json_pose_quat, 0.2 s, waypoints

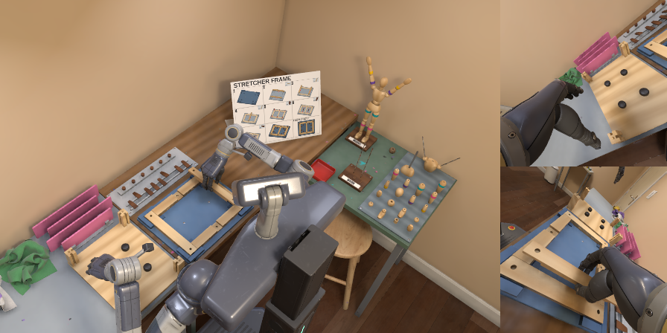R 446 -243 58, -1 8 -100, 0 100 8, 23, tips 15 28 124, 24 65 125, 6 66 125, -10 42 56, -22 42 51. L 347 320 203, 0 0 -100, -100 0 0, 96, tips 15 12 123, 21 -106 124, 4 -106 125, -13 -107 122, -28 -104 102. Base. Camera -335 659 1571, 37 -54 -76, -76 -64 9
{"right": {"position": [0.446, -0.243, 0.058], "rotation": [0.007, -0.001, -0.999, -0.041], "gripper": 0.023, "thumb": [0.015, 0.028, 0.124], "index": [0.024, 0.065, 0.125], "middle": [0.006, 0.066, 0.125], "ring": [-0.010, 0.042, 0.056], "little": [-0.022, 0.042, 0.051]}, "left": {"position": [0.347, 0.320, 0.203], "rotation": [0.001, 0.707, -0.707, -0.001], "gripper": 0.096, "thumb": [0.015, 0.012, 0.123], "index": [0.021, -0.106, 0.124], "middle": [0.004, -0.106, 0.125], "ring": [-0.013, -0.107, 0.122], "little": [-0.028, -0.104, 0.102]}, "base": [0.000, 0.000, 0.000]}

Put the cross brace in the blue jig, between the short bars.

{"right": {"position": [0.434, -0.183, 0.057], "rotation": [0.014, 0.003, -0.995, -0.099], "gripper": 0.008, "thumb": [0.017, 0.049, 0.117], "index": [0.022, 0.054, 0.122], "middle": [0.006, 0.055, 0.121], "ring": [-0.011, 0.041, 0.057], "little": [-0.021, 0.042, 0.051]}, "left": {"position": [0.348, 0.321, 0.203]}}
